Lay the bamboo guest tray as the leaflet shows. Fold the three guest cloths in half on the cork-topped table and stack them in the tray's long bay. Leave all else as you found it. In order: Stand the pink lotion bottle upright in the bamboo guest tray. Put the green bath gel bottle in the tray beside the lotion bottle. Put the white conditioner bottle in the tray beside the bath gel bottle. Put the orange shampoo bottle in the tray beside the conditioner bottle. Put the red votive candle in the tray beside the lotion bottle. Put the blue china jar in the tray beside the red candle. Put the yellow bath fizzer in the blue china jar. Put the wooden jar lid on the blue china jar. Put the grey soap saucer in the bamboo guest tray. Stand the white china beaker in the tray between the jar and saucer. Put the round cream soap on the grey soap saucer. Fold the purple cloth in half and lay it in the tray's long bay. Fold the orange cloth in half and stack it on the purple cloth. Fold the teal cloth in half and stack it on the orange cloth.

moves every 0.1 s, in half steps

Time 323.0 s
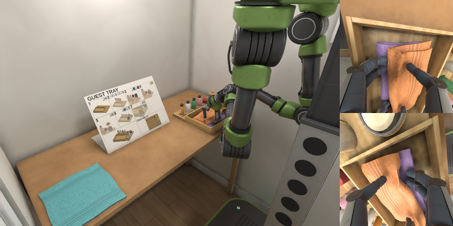C530 R582657536485598516544521413041t500470646i512528647m488528646e658619451 L556658508485597516432478570041t500530645i512472647m488472646e561622403

Rm500501500 Lm500499500
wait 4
R500498497 L500496497
R500496497
L502496499
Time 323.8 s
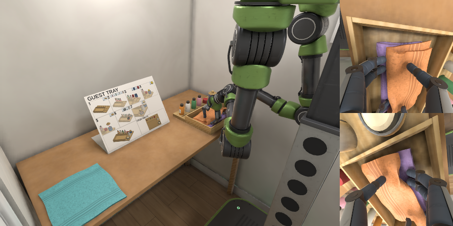C530 R582657536485598516544521413044t500469645i512530647m488530647e658619451 L556657508485597516432478570044t500531645i512470646m488470646e561622403

R500494497 L502496499
R502494499 L502494499
R502494499 L500494497
R502492499 L500492497
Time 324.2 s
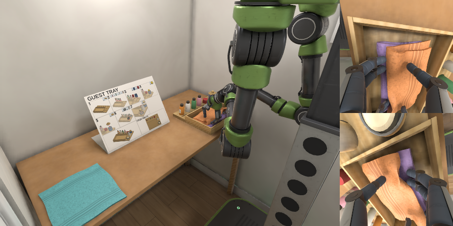C530 R583657536485598516544521413044t500469645i512530647m488530647e658619451 L557657508485597516432478570044t500531645i512470646m488470646e561622403

R500490497 L500492497
R500488497 L500490497
R499486498 L499486498
R499484498 L500484500
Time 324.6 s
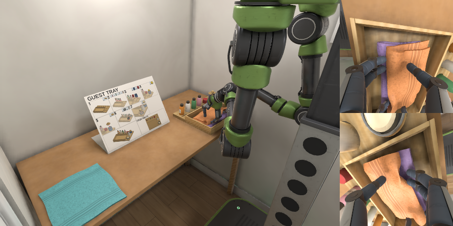C530 R583655536485598516544521413044t500469645i512530647m488530647e658619451 L557655508485597516432478570044t500531645i512470646m488470646e561622403

R500482497 L500480500
R500478497 L502478499
R502474499 L500474497
R502468499 L500470497
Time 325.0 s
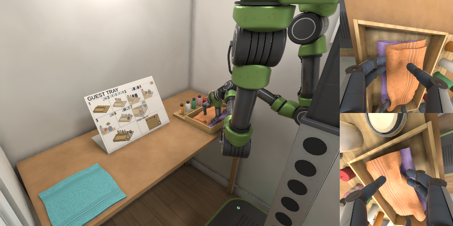C530 R582652536485598516544521413044t500469645i512530647m488530647e658619451 L557652508485597516432478570044t500531645i512470646m488470646e561622404

R502464499 L500464497
R500460497 L502460499
R499458498 L500456497
R499456498 L502454499
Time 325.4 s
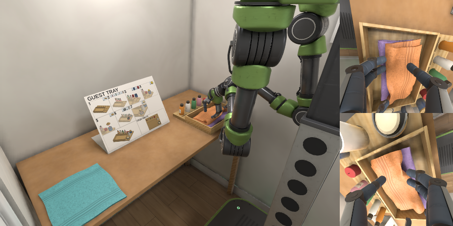C530 R583646536485598516544521413044t500469645i512530647m488530647e656619453 L557646508485597516432478570044t500531645i512470646m488470646e562622406

R499454498 L500454497
R500456497 L500458497
R500462497 L500462497
R500468497 L502468499
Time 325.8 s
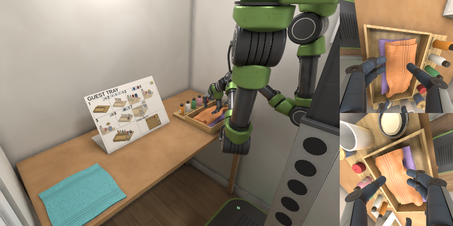C530 R582639536485598516544521413044t500469645i512530647m488530647e654620455 L556639508485597516432478570044t500531645i512470646m488470646e562622408

R500474497 L502474499
R500482497 L500484497
L500490497
hold
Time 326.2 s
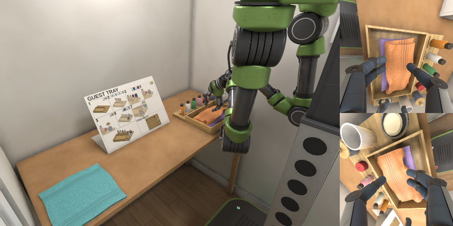C530 R582636536485598516544521413044t500469645i512530647m488530647e653621456 L557636508485597516432478570044t500531645i512470646m488470646e562621409

hold
hold
R500504503
R498512507
R497520512
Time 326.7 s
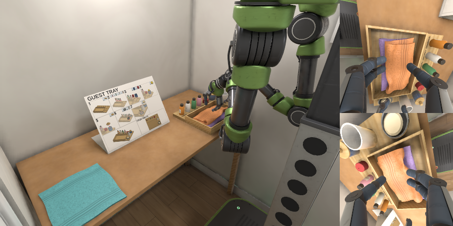C530 R582637537485598516544521413044t500469645i512530647m488530647e653621456 L557636508485597516432478570044t500531645i512470646m488470646e562621410

R495526514500502500500
R493532518
R493534520
R493536520501502502500
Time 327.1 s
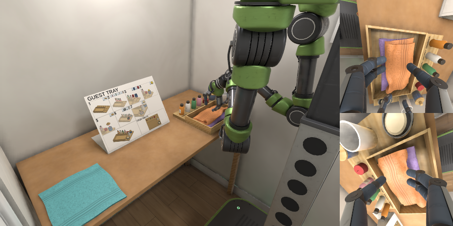C530 R581642540485598516543520412044t500469645i512530647m488530647e652621456 L557636508485597516432478570044t500531645i512470646m488470646e562621410

R494538519
R497540512
R500542507
R503542500
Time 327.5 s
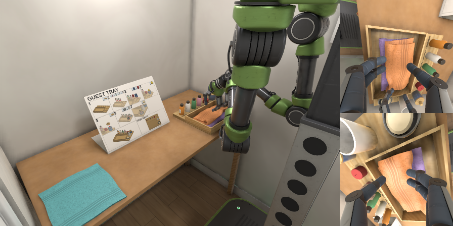C530 R580648543485598516542521412044t500469645i512530647m488530647e652621456 L557636508485597516432478570044t500531645i512470646m488470646e562621410

R505540496
R507536490
R509530488
R509522488
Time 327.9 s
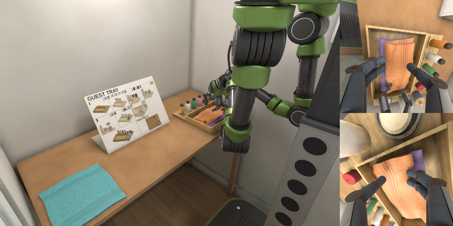C530 R581655542485598516542521412044t500469645i512530647m488530647e654620454 L557636508485597516432478570044t500531645i512470646m488470646e562621410

R507516492
R505508494
hold
hold
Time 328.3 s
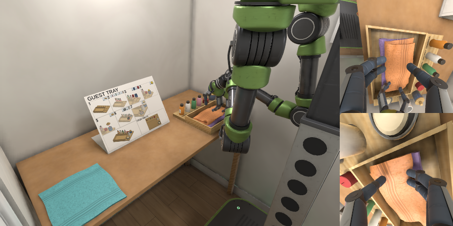C530 R582657541485598516542521412044t500469645i512530647m488530647e655620453 L557636508485597516432478570044t500531645i512470646m488470646e562621410

R500500497
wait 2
R500492497i500500499
R502484496
R502472496i500501500
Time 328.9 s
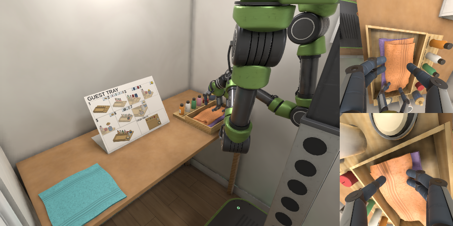C530 R582656541485598516542521412043t500469645i512529646m488530646e655620453 L557636508485597516432478570044t500531645i512470646m488470646e562621410

R502462493
R504452492
R504444489
R505440486
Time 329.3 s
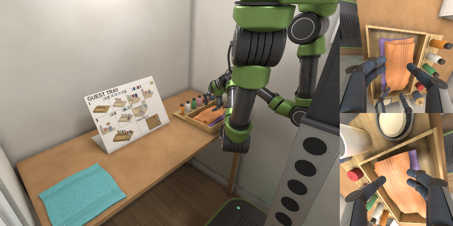C530 R583648540485597516542521412044t500469645i512530647m488530646e654620453 L557636508485597516432478570044t500531645i512470646m488470646e562621410

R504440485500498500500
R501444484
R502450486
R500458487
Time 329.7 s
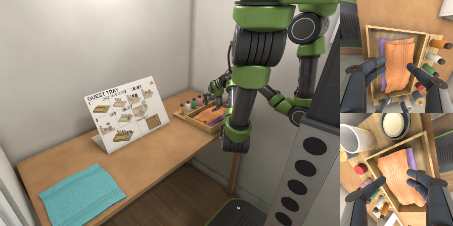C530 R583639538485597516543521412044t500469645i512530647m488530647e654620454 L557636508485597516432478570044t500531645i512470646m488470646e562621410

R503466490500498497500
hold
R501488494
R500494497500500500500
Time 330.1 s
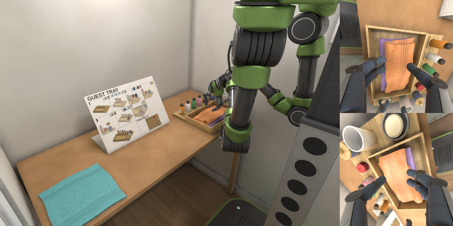C530 R583636537485598516544521413044t500469645i512530647m488530647e653621455 L557636508485597516432478570044t500531645i512470646m488470646e562621410

hold
hold
hold
B500503500
B500509500
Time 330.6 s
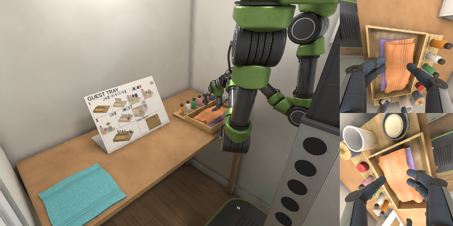C530 R583636537485598516544521413044t500469645i512530647m488530647e653621455 L556636508484597516432478570044t500531645i512470646m488470646e562621409

B500518500
B500527500
B500537500
B500545500
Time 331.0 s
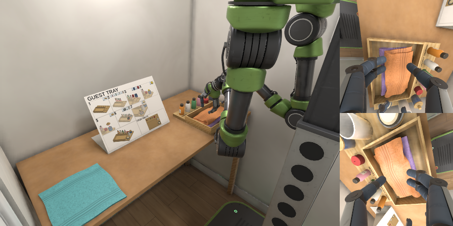C530 R577636531485598516544521413044t500469645i512530647m488530647e645621448 L551636502484597516432478570044t500531645i512470646m488470646e554622401

B501551500
B501557500
B500562500
B500566501
